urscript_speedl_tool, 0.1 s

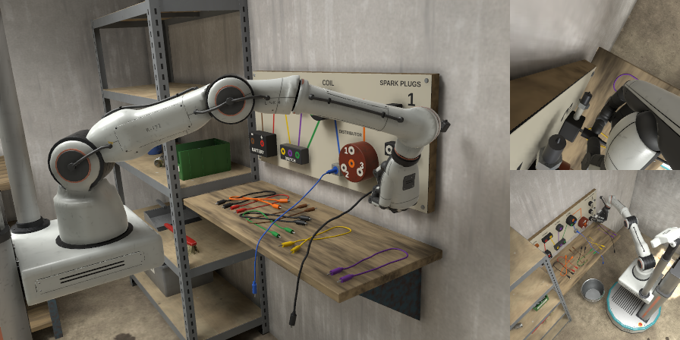R 313 400 1199, -31 32 90, 21 94 -26, 0, tips 25 50 154, 26 79 156, 9 64 89, -15 62 79, -32 60 72. Base. Camera 1315, -2 26 97, 100 7 0

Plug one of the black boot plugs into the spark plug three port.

speedl(in_tool([0.000, 0.000, 0.000, 0.00, 0.00, 0.00]), a=5)
rq_move(255)
set_thumb([0.000, 0.000, 0.000])
set_index([0.000, 0.000, 0.000])
set_middle([0.000, 0.000, 0.000])
set_ring([0.000, 0.000, 0.000])
set_little([0.000, 0.000, 0.000])
set_base([0.000, 0.000, 0.00])
